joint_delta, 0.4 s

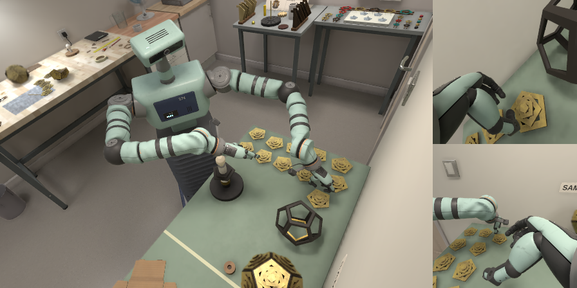R joints 102 27 -73 86 -106 40 -119, 480 209 253, -34 62 -70, 87 50 2, 47, tips 13 -1 103, 13 80 103, 5 37 63. L joints 66 69 -58 79 74 -81 94, 625 434 74, -1 0 -100, -78 -62 1, 16, tips 14 -19 91, 14 -57 91, 5 -37 62. Torso joints 218. Base. Camera 1026 39 927, -68 7 -73, 27 95 -16

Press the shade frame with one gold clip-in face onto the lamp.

R500500500500500500500501t499500500i500500500m500500500 L495482497478477518495498t500498500i499499500m500500501 B500500500
